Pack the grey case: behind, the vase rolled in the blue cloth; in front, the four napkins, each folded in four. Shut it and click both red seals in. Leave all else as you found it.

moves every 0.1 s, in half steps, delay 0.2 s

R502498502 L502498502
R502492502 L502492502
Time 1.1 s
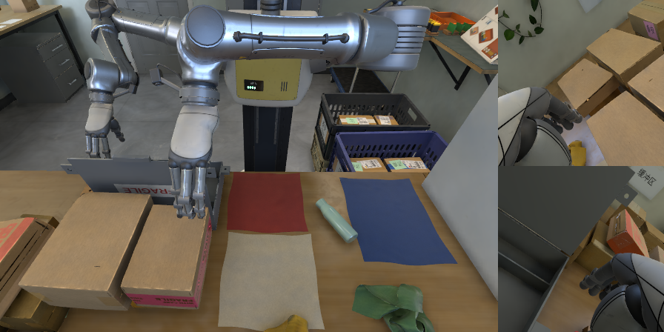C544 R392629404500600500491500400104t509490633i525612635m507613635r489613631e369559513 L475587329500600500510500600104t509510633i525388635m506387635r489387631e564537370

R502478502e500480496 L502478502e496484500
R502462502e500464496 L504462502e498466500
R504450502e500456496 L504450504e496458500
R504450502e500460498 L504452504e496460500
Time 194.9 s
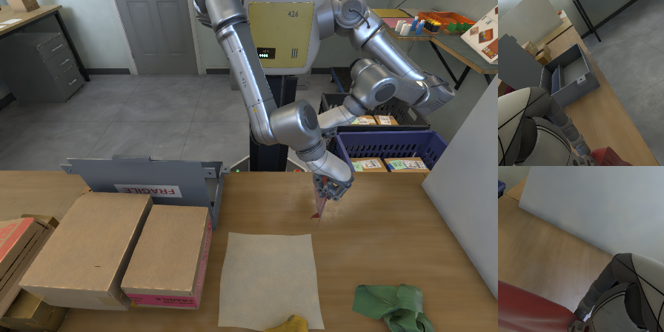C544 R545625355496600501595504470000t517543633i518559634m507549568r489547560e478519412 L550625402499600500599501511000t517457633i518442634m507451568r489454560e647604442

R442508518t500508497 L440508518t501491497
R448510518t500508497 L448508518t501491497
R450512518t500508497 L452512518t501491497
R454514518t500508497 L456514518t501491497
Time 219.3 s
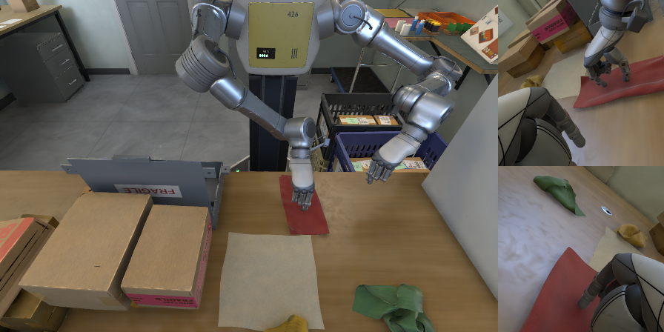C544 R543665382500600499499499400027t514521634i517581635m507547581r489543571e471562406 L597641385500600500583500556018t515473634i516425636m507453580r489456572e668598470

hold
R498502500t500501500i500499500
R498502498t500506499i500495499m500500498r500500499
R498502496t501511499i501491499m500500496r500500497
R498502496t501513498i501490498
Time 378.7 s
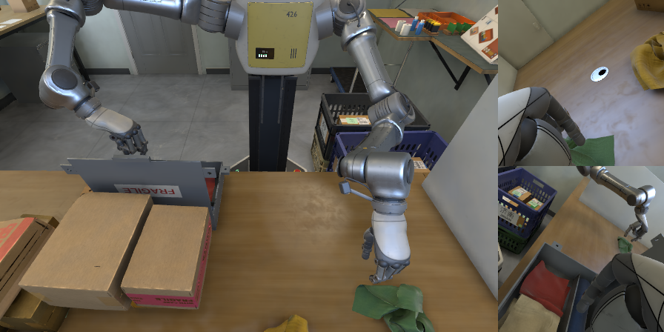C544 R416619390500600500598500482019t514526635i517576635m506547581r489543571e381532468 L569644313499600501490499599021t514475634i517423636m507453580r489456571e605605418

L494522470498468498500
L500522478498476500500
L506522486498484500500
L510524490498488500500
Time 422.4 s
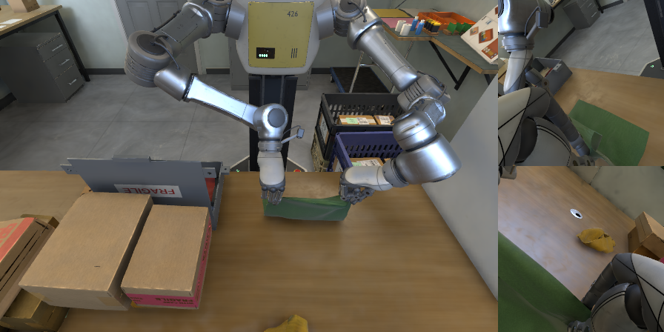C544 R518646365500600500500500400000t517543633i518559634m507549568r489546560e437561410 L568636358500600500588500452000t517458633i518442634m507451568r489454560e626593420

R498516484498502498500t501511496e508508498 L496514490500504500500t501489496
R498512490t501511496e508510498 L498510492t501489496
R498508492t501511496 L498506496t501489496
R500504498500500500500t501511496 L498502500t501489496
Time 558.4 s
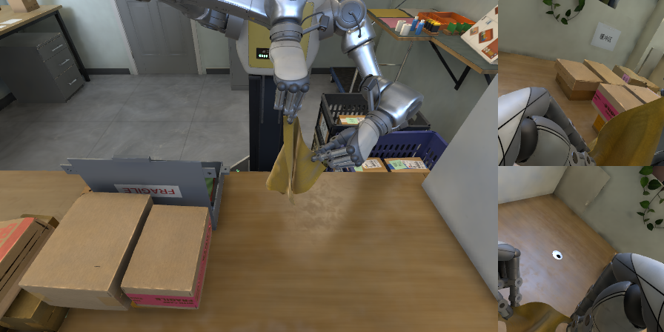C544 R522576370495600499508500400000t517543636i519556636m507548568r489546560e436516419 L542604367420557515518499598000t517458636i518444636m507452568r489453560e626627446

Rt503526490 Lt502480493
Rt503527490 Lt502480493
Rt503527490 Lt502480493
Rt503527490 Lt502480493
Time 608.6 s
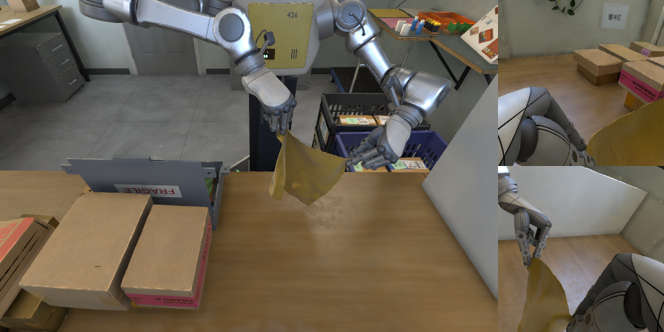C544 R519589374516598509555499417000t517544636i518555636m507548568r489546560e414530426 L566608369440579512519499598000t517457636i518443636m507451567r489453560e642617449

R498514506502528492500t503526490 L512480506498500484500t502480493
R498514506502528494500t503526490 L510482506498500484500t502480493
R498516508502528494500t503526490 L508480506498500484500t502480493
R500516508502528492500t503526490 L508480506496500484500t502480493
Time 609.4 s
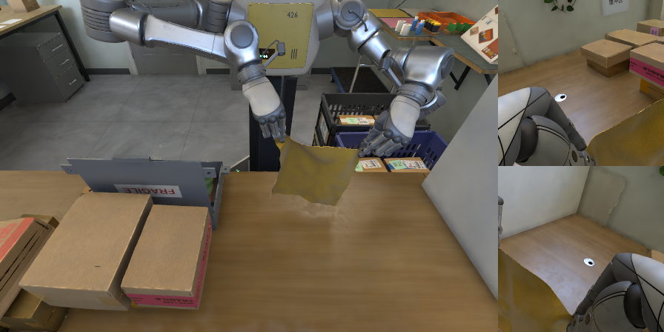C544 R519596376529596503516499401000t517544636i518555636m507548568r489546560e414539423 L572601370461592508519500598000t517457636i518443636m507451567r489453560e647606443

R500508506500514496500t503526490 L502490504498500492500t502480493
R498506504500510498500t503526490 L500492504498500494500t502481493e494498492
Rt503526490 Lt502481493
Rt503526490 Lt502480493
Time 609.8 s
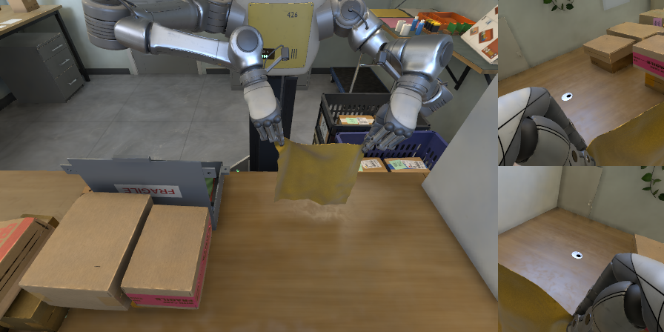C544 R519598377533594500502499400000t517544636i518555636m507548568r489546560e415543422 L573598371467594507519500598000t517457636i518443636m507451567r489453560e647604441

Rt503526490 Lt502480493
Rt503526490 Lt502481493
Rt503526490 Lt502481493
Rt503526490 Lt502480493
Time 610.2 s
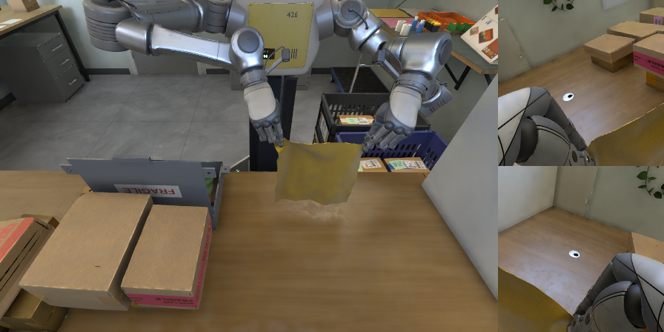C544 R519599377533594500501499400000t517544636i518555636m507548568r489546560e415543422 L573598371468595506519500598000t517457636i518443636m507451567r489453560e646604441

R500498510t503526490 L500500508t502480493
R502500520t503526490 L502502518t502480493
R502504532500500502500t503526490 L504504532t502480493
R504506540t503526490 L506508542500500498500t502480493
R506508546500502502500t503526490 L508512546t502481493
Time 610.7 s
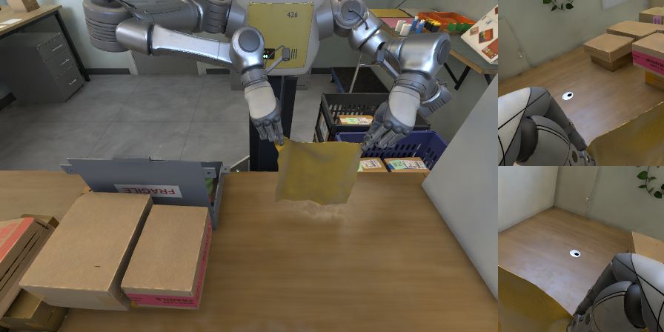C544 R520599380532595500501500400000t517544636i518555636m507548568r489546560e415543422 L573599374468595506519500598000t517457636i518443636m507451567r489453560e648605443

R504512546500502504500t503526490 L506514544500502498500t502481493
R504514538500502504500t503526490e512502492 L504516538500502496500t502480493
R504514528t503526490 L504518528t502480493
R500516514t503526490 L502518514500500498500t502480493
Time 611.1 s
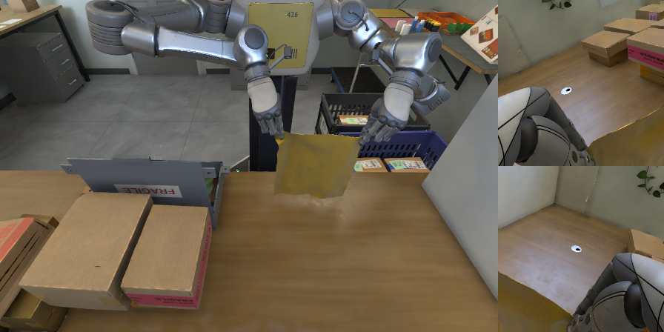C544 R521602389530595499500499400000t517544636i518555636m507548568r489546560e417544421 L575602383470595506520500598000t517457636i518443636m507451567r489453560e651607450

R498516502500500502500t503526490 L500518502t502480493
R498518492t503526490 L496518492t502481493
R498518486t503526490 L496518484t502481493
R498518482t503526490 L498518482t502480493
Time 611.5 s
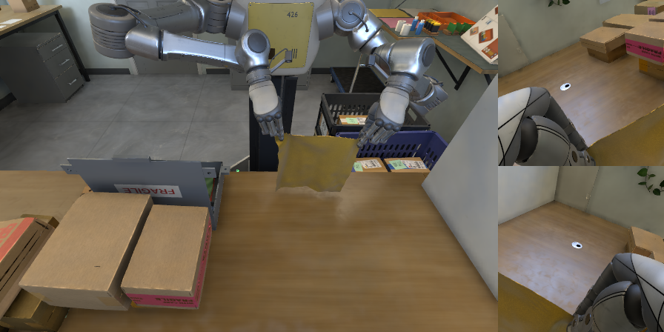C544 R521606390529596499499499400000t517544636i518555636m507548568r489546560e417547420 L575607384471595506520500598000t517457636i518443636m507451567r489453560e652609452

R496518480t503526490 L498518482t502480493
R496516482t503526490 L496516482t502480493
R496514480t503526490 L496514480t502480493
R496514478t503526490 L496512478t502480493
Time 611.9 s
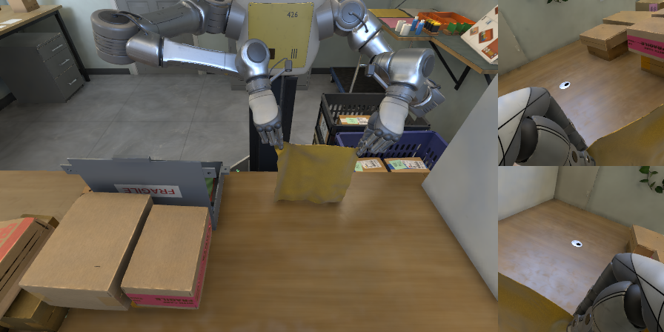C544 R521610385529596499500500400000t517544636i518555636m507548568r489546560e417550420 L575611379471595506520499598000t517457636i518443636m507451567r489453560e650611452

R498514478t503526490 L498512478t502481493
R498514478t503526490 L498512478t502481493
R496516478500502500500t503526490e502506496 L498514478t502480493
R496516480t503526490 L496514478t502480493e484508490
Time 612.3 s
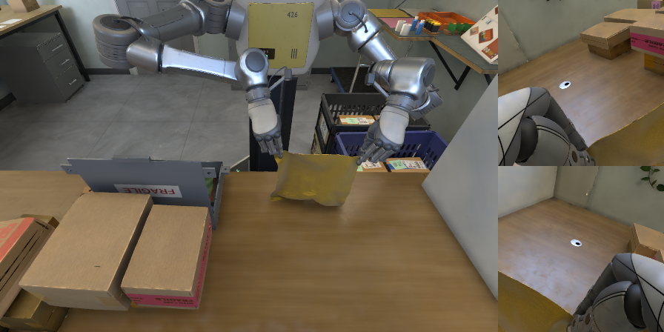C544 R520613380529596499500500400000t517544636i518555636m507548568r489546560e418553419 L574614374471595507520499598000t517457636i518443636m507451567r489453560e648612450

R498518480t503526490 L496516480t502480493
R496522478t503526490 L496518480t502480493
R498518478t503526490 L498516478t502480493
R496522480t503526490 L498520480t502481493
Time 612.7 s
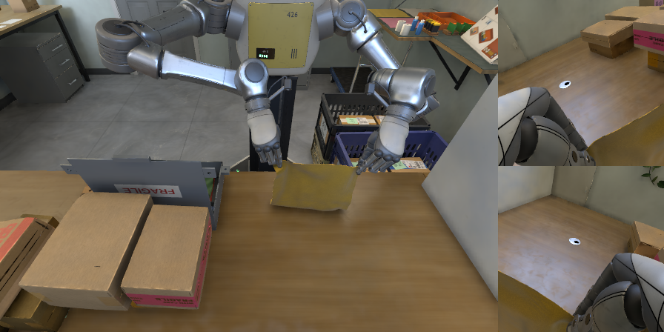C544 R520618375529596500499500400000t517544636i518555636m507548568r489546560e418555419 L574618369471595507520499598000t517457636i518443636m507451567r489453560e645613449

R496522480t503526490 L498520480t502481493
R496522478t503526490 L496520478t502480493
R498524478t503526490e508512496 L498520478t502480493
R498524480t503526490 L498520480t502480493
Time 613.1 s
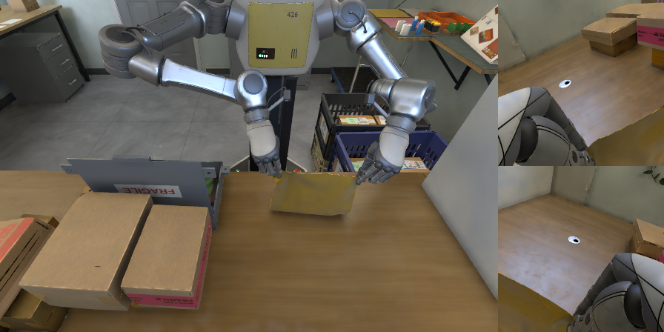C544 R519623370529596500499500400000t517544636i518555636m507548568r489546560e419559418 L573623364471595507520499598000t517457636i518443636m507451567r489453560e643615448

R498520480t503526490 L496520480t502480493
R496522480t503526490 L496520480t502480493
R496522480t503526490 L498518480t502481493
R496522480t503526490 L498520480t502481493
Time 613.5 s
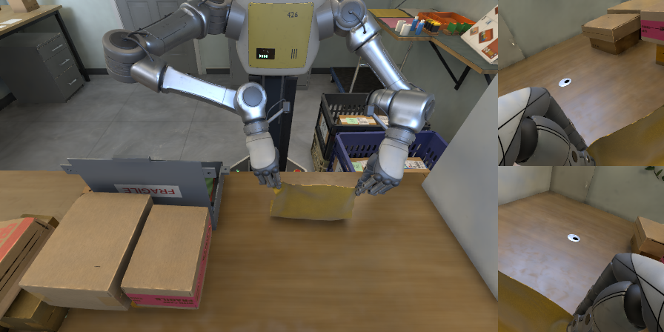C544 R519628365529596500499500400000t517544636i518555636m507548568r489546560e421561418 L573628359471595507520499598000t517457636i518443636m507451567r489453560e641616446

R498522480t503526490 L498520480t502480493
R498522482t503526490 L498520482t502480493
R498518484t503526490 L498518484t502480493
R496514488t503526490 L498514488t502480493
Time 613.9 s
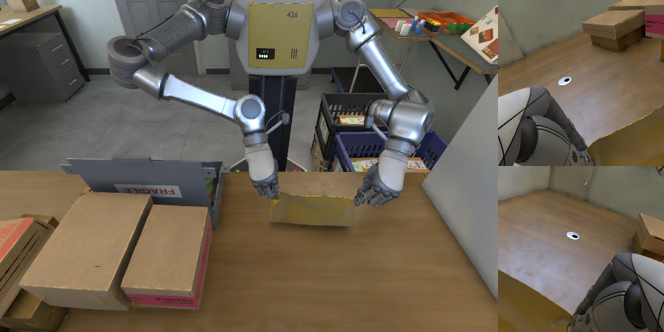C544 R518633360529596500499500400000t517544636i518555636m507548568r489546560e422565417 L572632354471595507520499598000t517457636i518443636m507451567r489453560e638617445

R498510492t503526490 L498508492t502480493
R500506496t503526490 L498502496t502481493
R500500500t503526490 L498500500t502481493
Rt503526490 Lt502480493
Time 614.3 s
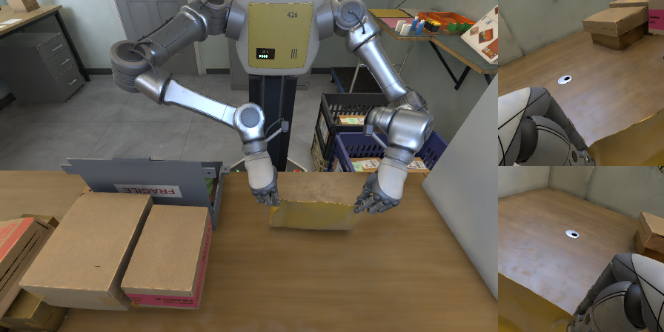C544 R518636357529596499499500400000t517544636i518555636m507548568r489546560e423567417 L572635352471595506520499598000t517457636i518443636m507451567r489453560e637617444

Rt503526490 Lt502480493
Rt503526490 Lt502480493
Rt503526490 Lt502480493
Rt503526490 Lt502480493
Rt503526490 Lt502481493
R498500502t503526490 Lt502481493
R498502496t503526490 L498502498500500498500t502480493
R498506490500500502500t503526490 L498506492t502480493
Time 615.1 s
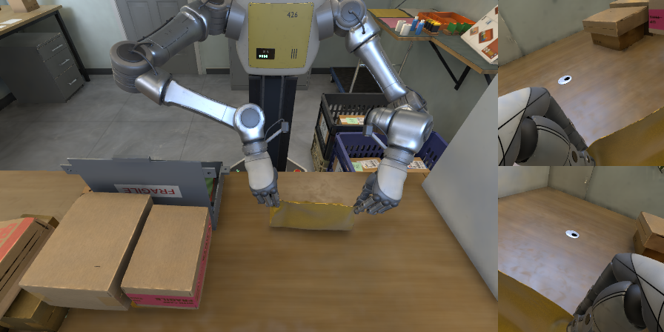C544 R518636357529596499499500400000t517544636i518555636m507548568r489546560e423567417 L572635352471595506520500598000t517457636i518443636m507451567r489453560e637617444

R500510486500502504500t503526490e516498492 L498510488500500496500t502480493
R500514486500502506500t503526490 L498512488498500496500t502480493
R500512492498502506500t503526490 L498512494496498496500t502480493
R500510504494504506500t503526490 L500510506494498498500t502481493
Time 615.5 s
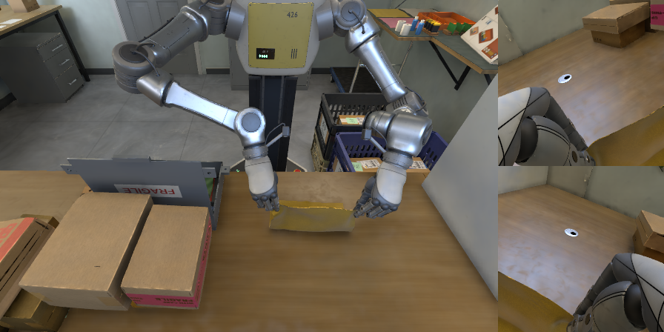C544 R518639354526597499498500400000t517544636i518555636m507548568r489546560e425567416 L572638349473596506520500598000t517457636i518443636m507451567r489453560e635617443

R500508520492504502500t503526490 L500506522492498500500t502481493
R500506532490502500500t503526490 L502504532490498500500t502481493
R500504536490502500500t503526490 L502506538490498502500t502480493
R502506538490502500500t503526490 L502508538492498502500t502480493
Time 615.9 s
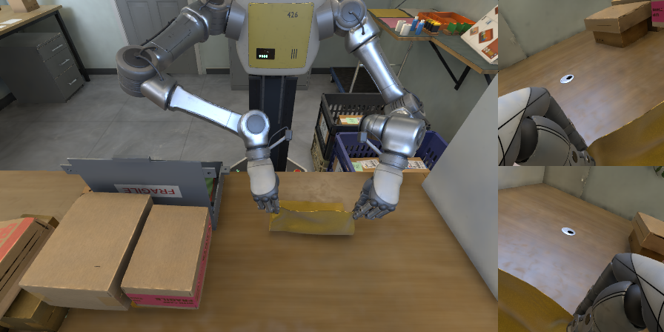C544 R518641357524597494496495400000t517544636i518555636m507548568r489546560e425571416 L572640352474596500518505598000t517457636i518443636m507451567r489453560e636621447

R504510534492502500500t503526490e500520504 L502510534492498502500t502481493
R502514530492502500500t503526490e502520504 L502512530492498502500t502481493
R502514528492502500500t503526490 L502514528492498502500t502481493
R500516528492502500500t503526490 L500516528492498502500t502481493
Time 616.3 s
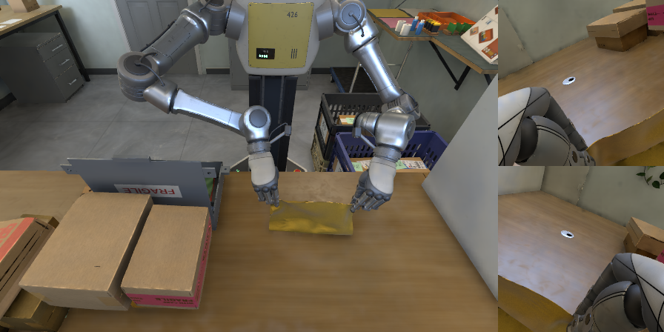C544 R519643364524596487495488401000t517544636i518555636m507548568r489546560e424575418 L573642359472596494516511598000t517457636i518443636m507451567r489453560e638626457

R500520526492502500500t503526490 L500518528492498500500t502481493
R502520526492502500500t503526490 L500520526492498500500t502481493
R502522526490502500500t503526490 L502522526492498502500t502481493
R502520524490502500500t503526490 L502520526492498502500t502481493
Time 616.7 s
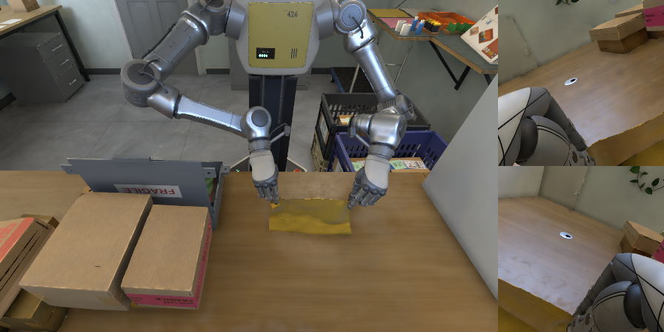C544 R519647369524595481493482402000t517544636i518555636m507548568r489546560e424582420 L573646364472595487515517597000t517457636i518443636m507451567r489453560e639631465

R502520522492502500500t503526490e504526506 L500520526492498502500t502481493
R500522522492504500500t503527490e508524504 L500520524492498502500t502481493
R500522522492502500500t503527490 L500520524492498502500t502481493
R502520522492502500500t503527490 L500522524492498502500t502481493
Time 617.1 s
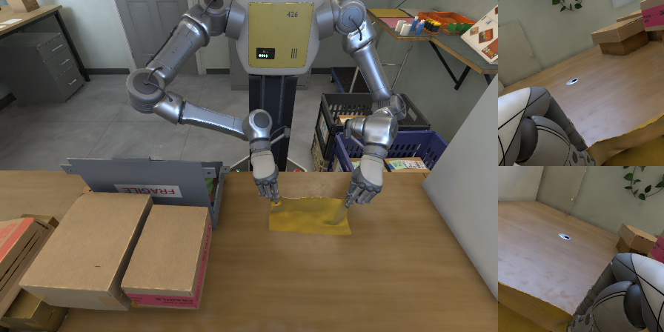C544 R519652373523594474491475403000t517544636i518555636m507548568r489546560e425588421 L574651369470594481513523596000t517456636i518442636m507451567r489453560e638636474

R500522522492502500500t503527490 L502522524492498500500t502481493
R500522520492502500500t503527490 L502522522492498500500t502481493
R500522518494502500500t503527490 L500520520494498502500t502481493
R502518514494502500500t503527490 L500518516494498502500t502481493
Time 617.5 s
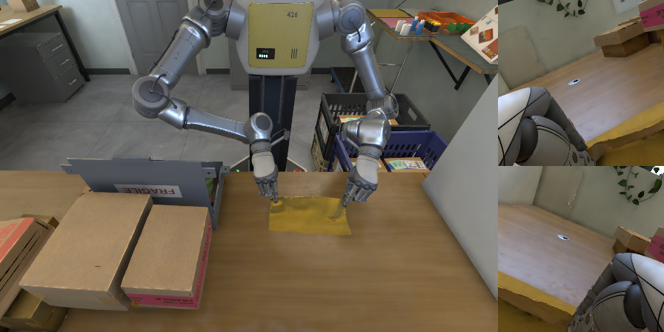C544 R520657378522592468490470405000t517544636i518555636m507548568r489546560e426595424 L574656374470592475511529595000t517456636i518442636m507451567r489453560e636640484

R500514510t503527490 L500514512t502481493
R500508508496500500500t503527490 L500508508496500500500t502481493
Rt503527490 L500502506498500500500t502481493
Rt503527490 Lt502481493
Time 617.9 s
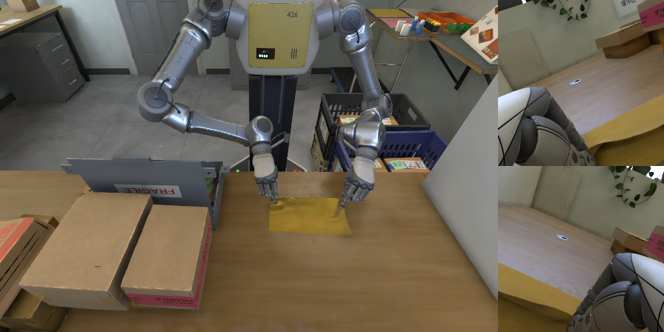C544 R520660379522591465490467406000t517544636i518555636m507548568r489546560e427599425 L574659376469591472510532594000t517456636i518442636m507451567r489453560e634642489

Rt503527490 Lt502481493
Rt503527490 Lt502481493
Rt503527490 Lt502481493
R498500502t503527490 L498500502t502481493
R498500504t503527490e504498498 L498502504t502481493
R500502506498502500500t503527490e506498496 L498504506498500500500t502481493
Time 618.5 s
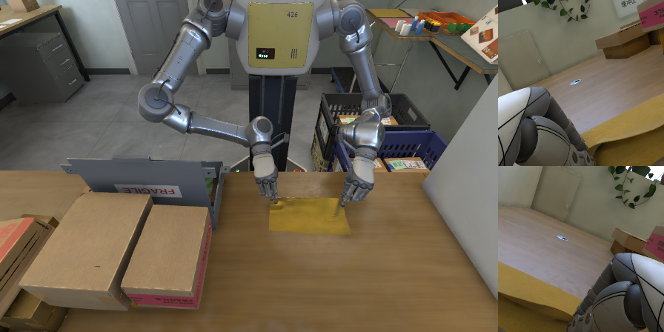C544 R520660380522591465490466406000t517544636i518555636m507548568r489546560e427599425 L575659376469591472510533594000t517456636i518442636m507451567r489453560e634642489

R500504506t503527490e504504500 L500504506t502481493
R500506506498500502500t503527490 L500506508498498500500t502481493
R500506506498500502500t503527490 L498508508t502481493
R500506508t503527490 L498508508498500498500t502481493
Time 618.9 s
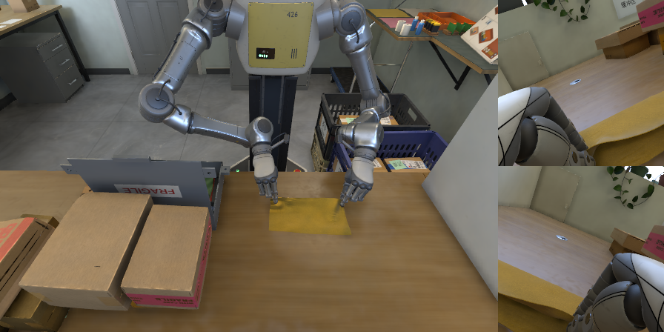C544 R520662380521591464489465407000t517544636i518555636m507548568r489546560e428600425 L575661377469591471509533594000t517456636i518442636m507451567r489453560e633643491

R500506506498500500500t503527490 L500508508496500498500t502481493
R500504506t503527490 L500508508t502481493
R500502506498502502500t503527490 L500506508t502481493
R500502506t503527490 L498504506498500500500t502481493
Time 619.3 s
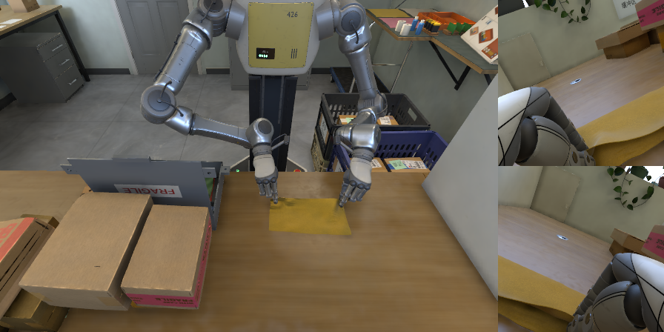C544 R520663382521590463489464407000t517544636i518555636m507548568r489546560e428601426 L575663378470590469509535593000t517456636i518442636m507451567r489453560e632644494

R500502504498500500500t503527490 L498502504t502481493
Rt503527490 Lt502481493
Rt503527490 Lt502481493
Rt503527490 Lt502481493
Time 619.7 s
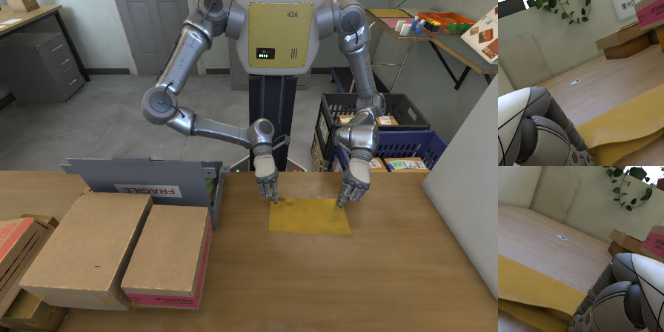C544 R520664382520590462489463408000t517544636i518555636m507548568r489546560e429602426 L574663379470590468509536593000t517456636i518442636m507451567r489453560e631644495

Rt503527490 Lt502481493
Rt503526490i504478490 L500498502t502481493i503518493
R500496504t502517493i503486494m500500503r500499503 L500496504t501488496i502511496m500501504r500501503
R500494506t501509497i501493498m500500506r500498508 L500494506t501494498i501506498m500501506r500501505
R498494508t500499499i499503500m500499511r500499508 L500494508t500502499i500499499m500502509r500504508
R498496508t500502499i498501500r500499506 L500494510t500499499i500501499m500501508r500503508
R500496510t500500498i498505500r500499504 L500494510t500503499i500498499m500500506r500501505
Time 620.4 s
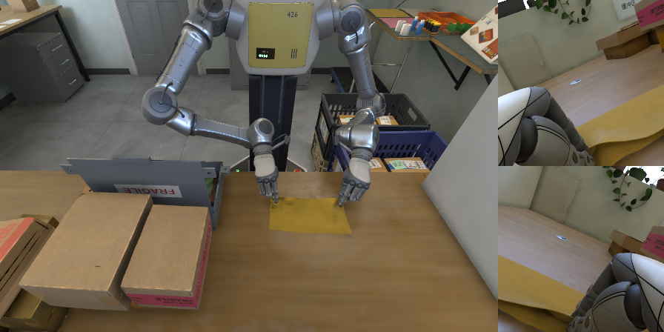C544 R521663383520590462489463408000t517542636i519556636m507548573r489545566e429602426 L575663380470590468509536593000t517457635i518442636m507453572r489455564e632644496

R500496510t500497497i498510499m500500502r500499503 L500496510t499506499i499494499r500499503
R500496512t499493497i498515497 L500498510t499511499i499489499
R500498512t498491499i498514498 L500498512i499491500
R500498508t499494501i499507501 Lt499505500i499495501
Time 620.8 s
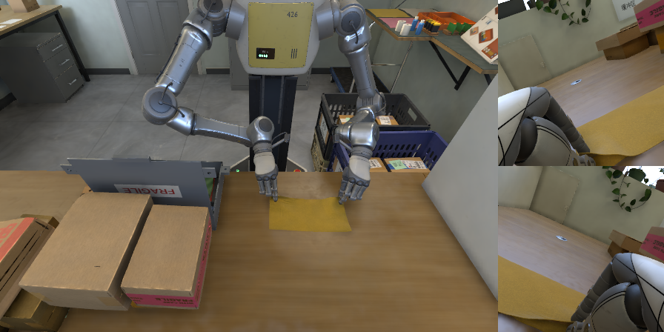C544 R521662384520590462489463408000t517540634i517560636m507547580r489544571e429603427 L575662381470590468509536593000t517461634i517438635m507453580r489456571e632644498

hold
Ri500498501
hold
R500498502
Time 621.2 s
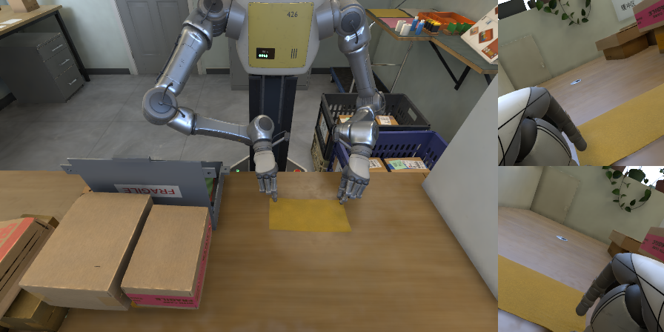C544 R521662385520590462489463408011t515532634i516570636m507547580r489544571e429603427 L575662382470590468509536593010t515468634i516431636m507453580r489456572e632644499

R500498506e504496496 L500496506
R500498510 L500496510
R500494514 L500494514
R500490516 L500490514
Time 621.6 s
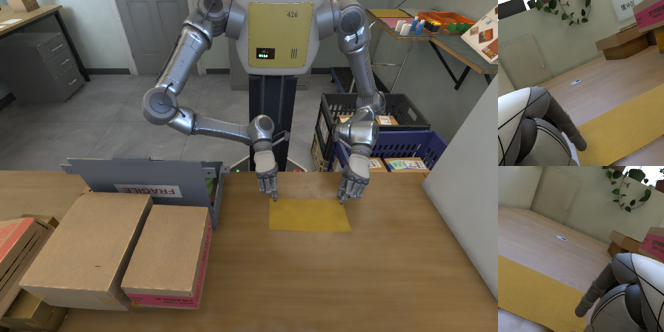C544 R521662386520590462489463408010t515532634i516569636m507547580r489544571e429603427 L575662383470590468509536593010t515468634i516431636m507453580r489456572e632644499

R500484510502498502500 L500484510502502496500
R500476506506494506500 L502478506506504494500
R500464500510490508500e494456480 L508466502508506490500
R500454498512488510500t500498500i500502500e492442474 L510454500510508488500t500501500i500499500
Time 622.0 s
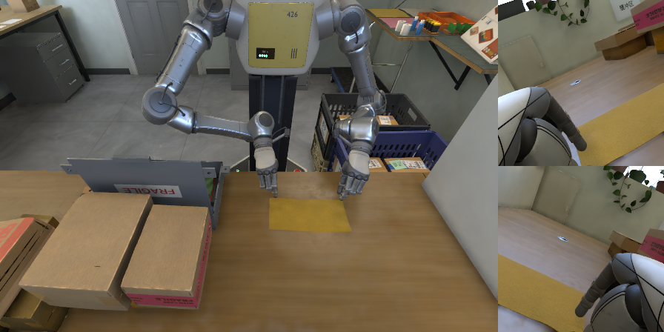C544 R521659389519591464492465407010t515532634i516569636m507547580r489544571e428601426 L575659385472591470511534593010t515468634i516431636m507453580r489456572e635642499

R502454498512482512500e488438476 L512450498510508486500
R502460498512478512500e486438480 L514452494508508486500t500502500i500498500
R504464494512474512500t500497500i500503500e490432480 L514454488508510486500
R508466490512472512500t500499500i500502500 L516456480508510486500t500502500i500498500
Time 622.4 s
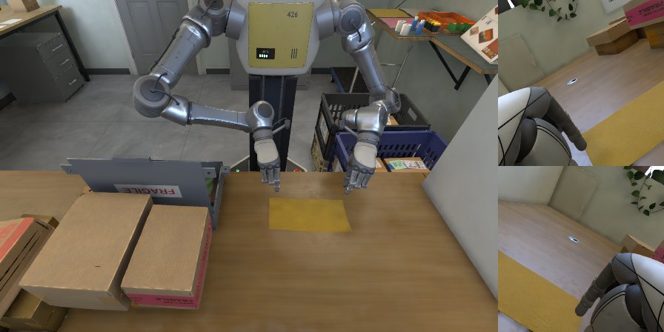C544 R521651388515595474506473404013t515530634i517571636m507547581r489544571e426589421 L579650385480595477520527594011t515469634i516430636m507453580r489456572e644635488

R512468486512472510500t499496500i499505500 L516456472508510486500
R514470484512474510500t500499500i500501500 L518458470506508486500t500502500i500498500
R514472482512476510500t500496500i500504500 L516460470506508486500
R512478484510478508500t500499500i500501500 L514466472506508488500i500498500
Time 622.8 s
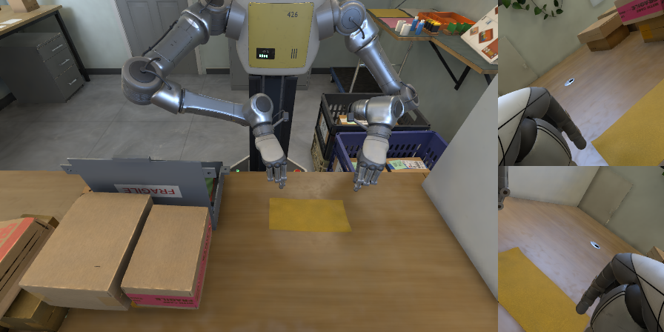C544 R524644385511598486528483405018t515527634i516574636m507547581r489544571e425575417 L583641379489598484529519594014t515471634i517428636m507453580r489456572e651625474

R510484488506484506500t499496500i499504500 L512474476504506492500
R506490492504490504500t499496500i499504500 L508482484502504494500
R502494498502494502500i500503500e504482496
Re502490498 L500494500
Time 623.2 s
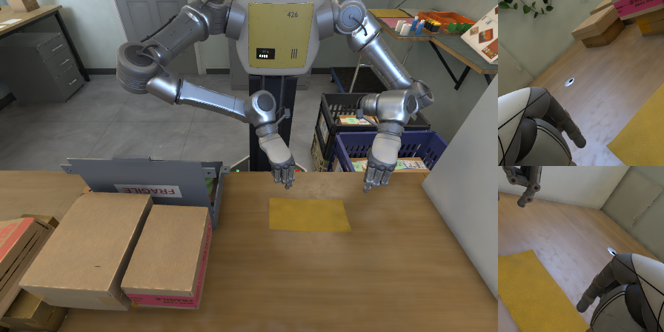C544 R526641382507599493540490409023t514524634i516578636m507547581r489544571e427566415 L586636374495599488534514593016t515472634i517426636m507453580r489456572e653618466

hold
hold
hold
R498500500500498502500
R498506498502494506500e504500498
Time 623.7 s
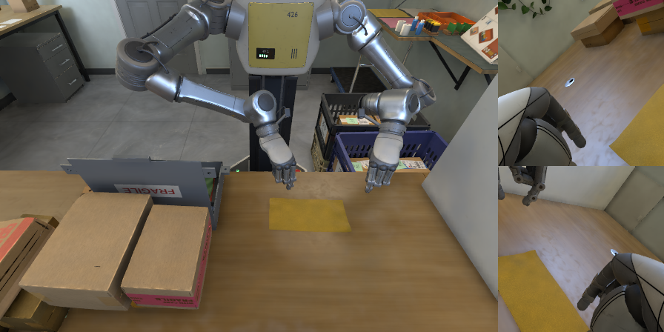C544 R526641382507600493541491409025t514522634i516579636m507547581r489544571e427565415 L586635374495599487535514593016t515472634i517426636m507453580r489456572e653617465

R498514496506488512500e510504496
R498520494508482516500e516504494
R500524490508476518500e520502492
R502526490510470520500e526502490
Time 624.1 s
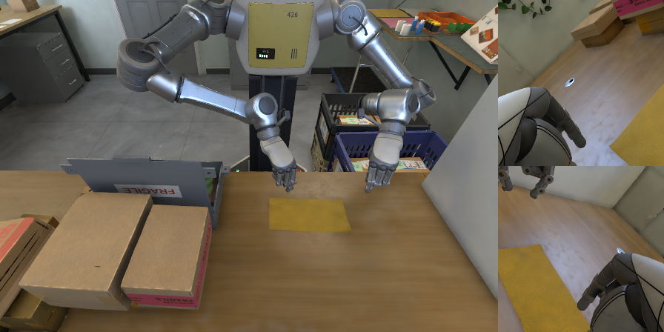C544 R525644381499600497549498413025t514522634i517579636m507547581r489544571e429565414 L586635374495599487534514593016t515472634i517426636m507453580r489456572e653617465

R504526490514466520500e526502490
R508524490514460518500e528504490
R514520490514456512500e530506490
R520516488514454508500e532502490 L498498502
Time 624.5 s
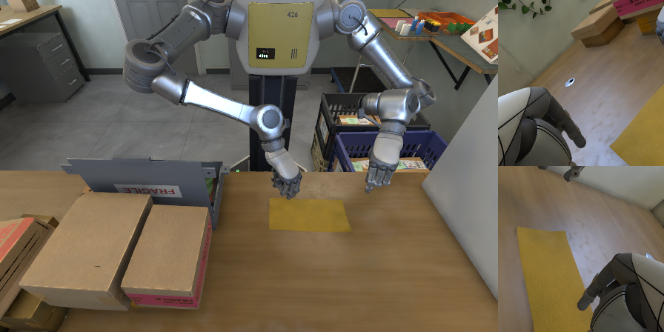C544 R526650379485599505569514429025t514522634i517579636m507547581r489544571e434565412 L586636374495599487534514593016t515472634i517426636m507453580r489456572e653617465

R526510488512454502500e534502490
R532504488508454494500e534500490
R534500488506456488500e530500492
R538496488502460486500e534506492
